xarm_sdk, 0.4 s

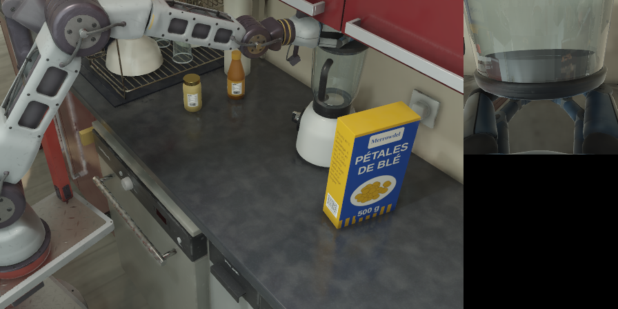R 644 780 1303, 42 90 -8, -91 42 1, 48, tips 18 -32 147, 18 32 147, -18 19 145, -18 -19 145. Base. Camera 1215 -286 1877, -50 58 -64, 75 66 0
arm.set_servo_cartesian([643.9, 779.5, 1303.4, 175.5, 85.5, -119.4])
arm.set_gripper_position(323)
arm.move_thumb(17.9, -31.6, 146.8)
arm.move_index(18.4, 32.3, 146.9)
arm.move_middle(-18.4, 19.4, 144.7)
arm.move_ring(-18.4, -19.4, 144.7)
base.move(0.0, 0.0, 0.0)

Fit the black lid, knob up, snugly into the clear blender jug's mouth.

arm.set_servo_cartesian([638.6, 768.4, 1311.7, 175.3, 86.7, -119.5])
arm.set_gripper_position(396)
arm.move_thumb(17.9, -38.7, 146.8)
arm.move_index(18.4, 39.5, 146.9)
arm.move_middle(-18.4, 30.3, 145.2)
arm.move_ring(-18.4, -30.3, 145.2)
base.move(0.2, -0.1, 0.0)
